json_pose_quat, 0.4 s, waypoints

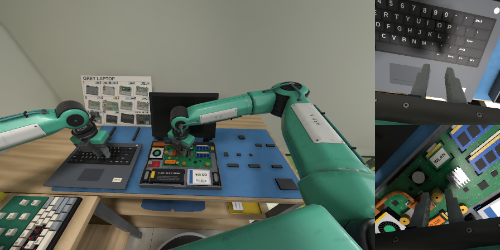R 501 -74 840, 0 0 -100, -71 -70 0, 25. L 521 255 896, 0 -1 -100, -26 -97 1, 26. Base. Camera 137 -18 1338, 73 -17 -66, -23 -97 0
{"right": {"position": [0.501, -0.074, 0.840], "rotation": [0.001, -0.923, 0.385, -0.002], "gripper": 0.025}, "left": {"position": [0.521, 0.255, 0.896], "rotation": [0.006, 0.992, -0.129, 0.000], "gripper": 0.026}, "base": [0.000, 0.000, 0.000]}

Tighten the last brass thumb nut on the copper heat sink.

{"right": {"position": [0.501, -0.074, 0.839], "rotation": [-0.002, -0.998, -0.069, -0.002]}}
